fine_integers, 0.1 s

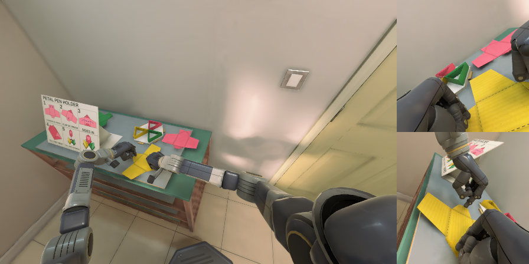R 552 130 26, 19 25 -95, 76 58 30, 0, tips 21 44 81, 17 48 124, 6 43 74, -10 40 66, -22 39 59. L 647 224 44, 19 -25 -95, -78 55 -31, 0, tips 21 -44 80, 17 -47 124, 6 -43 75, -10 -40 66, -22 -39 59. Base. Camera 112 -18 675, 70 -17 -70, -23 -97 0
55162,12952,2617,13320,27393,4823,0,2074,4398,8051,1722,4760,12444,609,4321,7432,-1010,4008,6626,-2247,3920,5924,64733,22431,4398,-13842,27119,-4914,0,2115,-4406,8021,1741,-4655,12400,592,-4344,7452,-1022,-4050,6589,-2246,-3920,5924,0,0,0

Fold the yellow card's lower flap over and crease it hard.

55202,12846,2230,13352,27413,4745,0,2151,4435,8033,1698,4801,12488,569,4372,7491,-1006,3997,6648,-2245,3920,5916,66544,24270,3159,-13810,27016,-5216,0,2113,-4416,8024,1701,-4743,12442,569,-4379,7440,-1022,-4050,6579,-2245,-3921,5916,-2,18,-1
